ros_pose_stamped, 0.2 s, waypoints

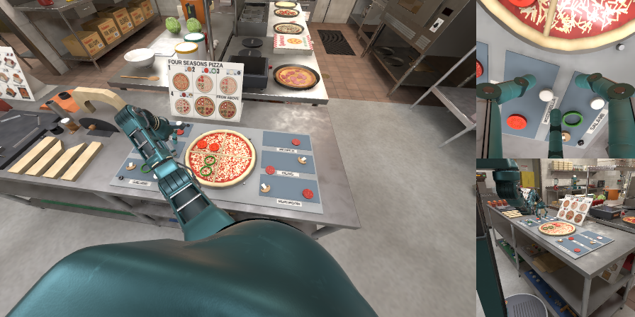R 392 491 86, 0 0 -100, -100 -4 0, 63, tips 0 -40 152, 35 20 152, -35 20 152. Base. Head 23 55. Camera 96 28 650, 53 22 -82, 39 -92 0
pose: {position: {x: 0.3921, y: 0.4909, z: 0.0857}, orientation: {x: -0.723, y: 0.691, z: 0.001, w: 0.001}}
gripper: {position: 0.0633}
thumb: {thumb_x: 0.0000, thumb_y: -0.0401, thumb_z: 0.1524}
index: {index_x: 0.0345, index_y: 0.0199, index_z: 0.1523}
middle: {middle_x: -0.0345, middle_y: 0.0199, middle_z: 0.1520}
base: {forward: 0.0000, left: 0.0000, turn_left: 0.000}
head: {pan: 0.402, tilt: 0.959}

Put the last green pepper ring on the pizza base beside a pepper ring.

pose: {position: {x: 0.3502, y: 0.5232, z: 0.0846}, orientation: {x: -0.741, y: 0.672, z: 0.000, w: 0.001}}
thumb: {thumb_x: 0.0000, thumb_y: -0.0400, thumb_z: 0.1523}
index: {index_x: 0.0348, index_y: 0.0198, index_z: 0.1522}
middle: {middle_x: -0.0346, middle_y: 0.0201, middle_z: 0.1520}
base: {forward: -0.0001, left: 0.0000, turn_left: 0.000}
